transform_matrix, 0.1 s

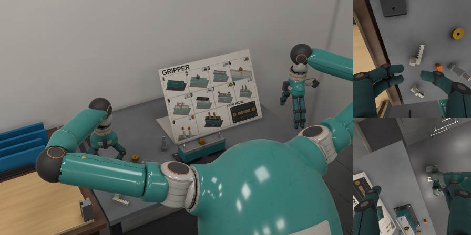R 336 -313 188, -1 0 -100, -98 18 1, 126, tips 0 -75 146, 12 74 147, -12 74 147. L 441 353 69, -1 0 -100, -13 -99 0, 30, tips 0 24 129, 12 -23 130, -12 -23 131. Base. Camera -696 543 1060, 76 -30 -57, -37 -93 0
right matrix: -0.176 -0.984 -0.006 0.336 -0.984 0.176 0.000 -0.313 0.001 0.006 -1.000 0.188; gripper: 0.126; thumb: 0.000 -0.075 0.146; index: 0.012 0.074 0.147; middle: -0.012 0.074 0.147
left matrix: 0.992 -0.126 -0.008 0.441 -0.126 -0.992 0.003 0.353 -0.008 -0.002 -1.000 0.069; gripper: 0.030; thumb: 0.000 0.024 0.129; index: 0.012 -0.023 0.130; middle: -0.012 -0.023 0.131
base: 0.000 0.000 0.000

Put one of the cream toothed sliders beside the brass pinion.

left matrix: 0.973 -0.229 0.000 0.443 -0.229 -0.973 0.000 0.352 0.000 0.000 -1.000 0.052; middle: -0.012 -0.023 0.130
